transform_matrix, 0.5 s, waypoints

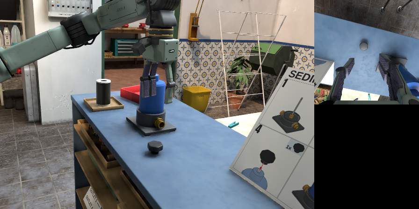R 583 -425 166, 3 -2 -100, 4 100 -2, 65. Base. Camera 77 -919 371, 68 66 -32, 71 -70 7
matrix: -0.999 0.041 0.025 0.583 0.041 0.999 -0.021 -0.425 -0.026 -0.020 -0.999 0.166; gripper: 0.065
base: 0.000 0.000 0.000

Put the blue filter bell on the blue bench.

matrix: -0.939 0.319 0.126 0.643 0.311 0.947 -0.078 -0.354 -0.144 -0.034 -0.989 0.218; gripper: 0.108
